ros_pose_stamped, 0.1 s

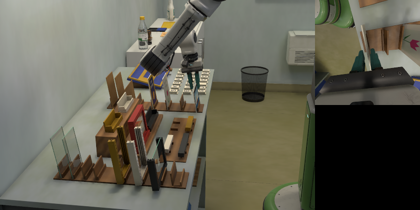R 460 -326 114, -15 -1 -99, 99 5 -15, 20. Base. Camera 187 1586 778, 21 -91 -37, -98 -22 -3
pose: {position: {x: 0.4599, y: -0.3257, z: 0.1139}, orientation: {x: -0.688, y: -0.722, z: 0.054, w: 0.050}}
gripper: {position: 0.0204}
base: {forward: 0.0000, left: 0.0000, turn_left: 0.000}

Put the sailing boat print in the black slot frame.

pose: {position: {x: 0.4596, y: -0.3257, z: 0.1131}, orientation: {x: -0.688, y: -0.722, z: 0.054, w: 0.050}}
gripper: {position: 0.0164}
base: {forward: 0.0002, left: 0.0001, turn_left: 0.000}
